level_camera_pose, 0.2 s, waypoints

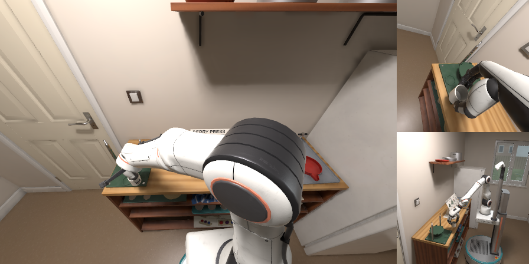R -324 626 380, 1 100 1, -69 0 72, 45, tips 22 34 176, 34 100 178, 9 99 177, -15 61 79, -31 59 72. Base. Camera 774, 0 65 76, 100 0 0
R419657345501600501431500572045t500500500i500500500m500500500r500500500l500500500 B500500500

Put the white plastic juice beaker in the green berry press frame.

R413658346500600500422500563030t501516497i499491498m500494498l501500500
